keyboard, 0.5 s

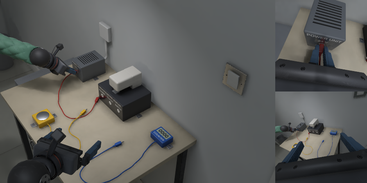R -158 693 626, 34 33 88, 93 1 -37, 110. L -318 1025 1380, 56 70 44, 61 1 -79, 13. Camera 1082, 0 64 77, 100 -1 0

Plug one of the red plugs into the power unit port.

R> d1 f1 L> a3 f2 s4 x12
